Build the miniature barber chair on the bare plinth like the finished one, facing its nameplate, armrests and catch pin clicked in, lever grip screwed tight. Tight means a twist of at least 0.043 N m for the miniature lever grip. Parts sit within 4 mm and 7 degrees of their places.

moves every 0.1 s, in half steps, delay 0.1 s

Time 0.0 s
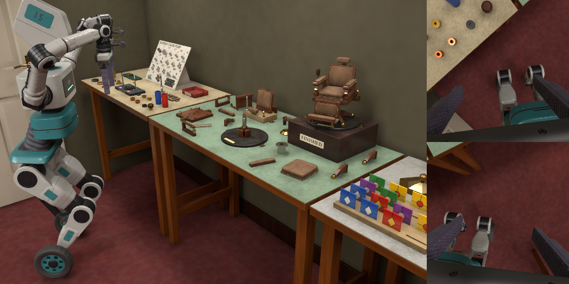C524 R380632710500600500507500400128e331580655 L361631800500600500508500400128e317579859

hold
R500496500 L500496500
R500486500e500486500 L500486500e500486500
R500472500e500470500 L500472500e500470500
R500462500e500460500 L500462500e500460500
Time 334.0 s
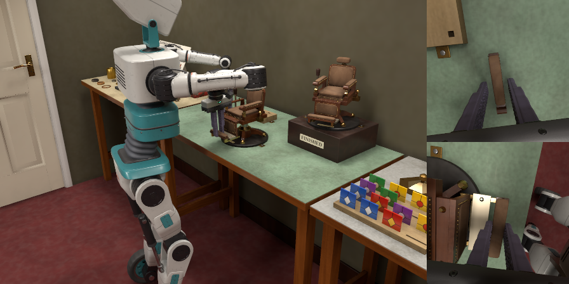C524 R506677669504600503419505442021e539595602 L517687777500600500422500437037e443607781

L500514500
L500508500
hold
hold
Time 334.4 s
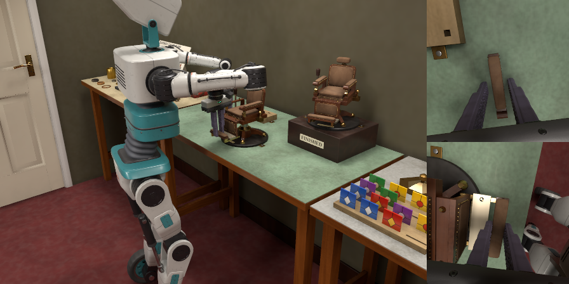C524 R506677669504600503419505442021e539595602 L517690777500600500422500438037e444608780

R500500500500500500519 L500500500500500500463
hold
hold
hold
hold
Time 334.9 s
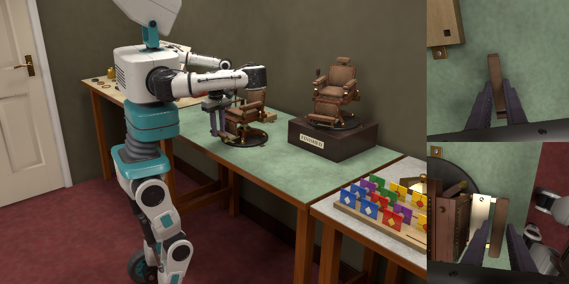C524 R506677669504600503419505442040e539595602 L517690777500600500422500438019e444608780

hold
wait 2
R500490500 L500484500
R500478500 L501466496500498500500
R498466499 L503442479500488500500
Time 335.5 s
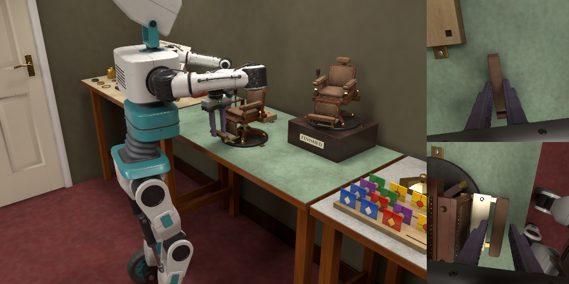C524 R506676669504600503419505442040e539595602 L518688777500600500422500437019e444608780

R504462493 L504422459500476500500e500466503
R517462462497500503500 L505418443500468500500e508462499
R533470428496500505500 L507424432499462502500
R541502416498500506500 L509428426499458502500
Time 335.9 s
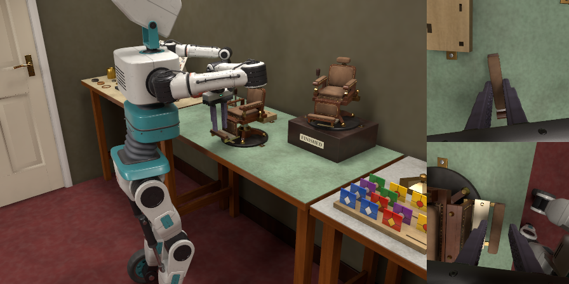C524 R508667663503600502419504441040e539591597 L518672767501600501436501423019e444602781

R538538419496500505500 L508432424499456502500
R526552443 L509434426499456502500
R513548469496500502500 L506434426499456502500
R505528488499500502500 L506432426499456502500e533462478
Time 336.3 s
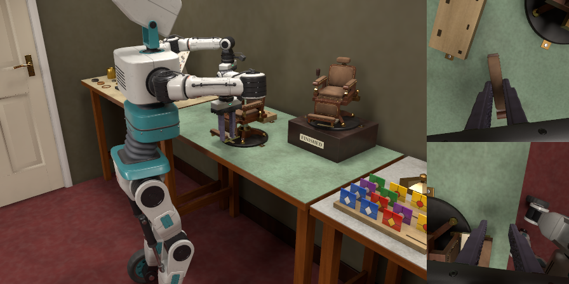C524 R515675648500600501419500441040e536595577 L520657751500600501464501407019e449596778

L508432427500456500500
L508432424500456500500
R500500500 L508432424497456500500
L508436424497454500500
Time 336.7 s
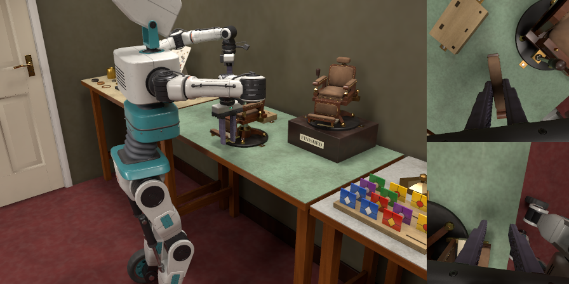C524 R515677647500600500419500441040e536597576 L521642734500600501497501400019e457588772

L509440420500452500500
L510450413500450500500e539458452
L511466409499446502500e538460448
L511498409499446502500e538480451
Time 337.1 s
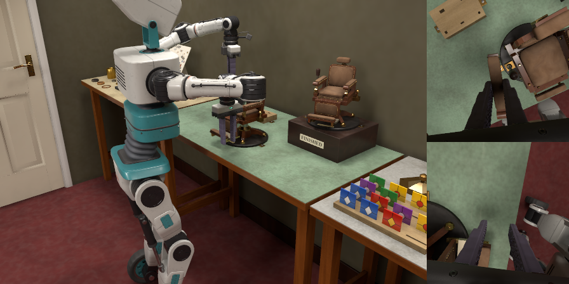C524 R516677647500600500419500441040e536597576 L523629716499600501533501406019e465579763

L509526417498450499500
L506552450498468499500
L502564483
L500556500
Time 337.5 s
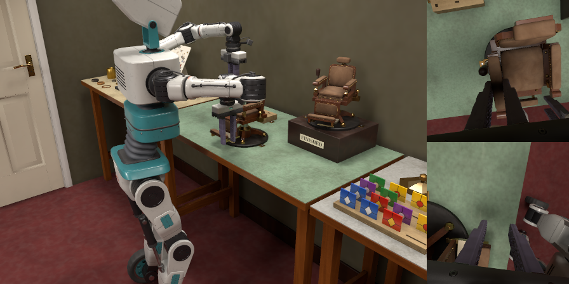C524 R515677647500600500419500441040e536597576 L525637702499600501559501420019e472578754

L500540503
L500520500
hold
hold
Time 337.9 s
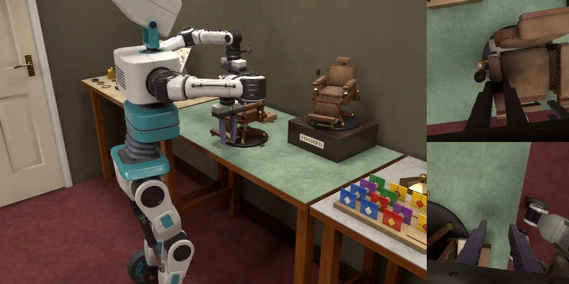C524 R515677647500600500419500441040e536597576 L525644702499600500559500419019e473583756

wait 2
L499502502
L499508502
L500512503
L500512500
L500510500
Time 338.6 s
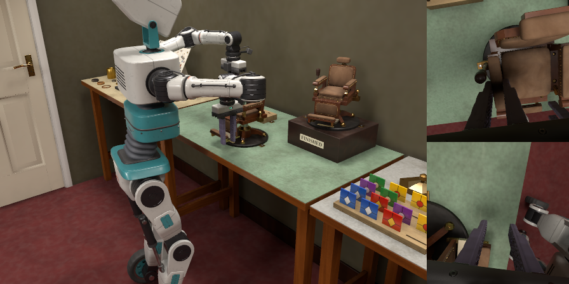C524 R515677647500600500419500441040e536597576 L525645702499600500559500419019e473583756

L500510500
L500510500
hold
hold
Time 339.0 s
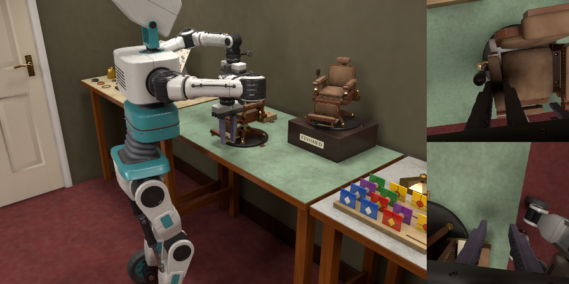C524 R515677647500600500419500441040e536597576 L524647702499600500559500419019e473585756

hold
L500504500
L500508500
L500512500
L502516501
L502516501
